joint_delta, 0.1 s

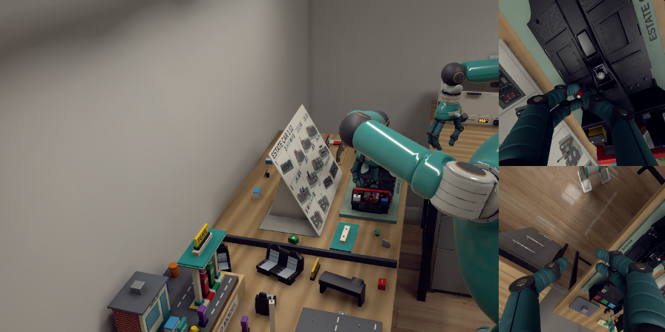R joints 92 94 -59 127 104 -90 -12, 386 -292 971, 0 -1 -100, 36 93 -1, 40, tips 0 -29 145, 12 28 147, -12 28 147. L joints 118 20 -97 70 -84 71 -108, 541 -72 848, 15 4 -99, -99 4 -15, 0, tips 0 7 146, 12 -11 147, -12 -5 145. Torso joints 428. Base. Camera -343 1147 1688, 69 -57 -46, -66 -75 -6

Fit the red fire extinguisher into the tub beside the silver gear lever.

R500500500500500500500499t500500500i500500500m500500500 L500500500500500499501500t500495498i500510496m500501500 B500500500
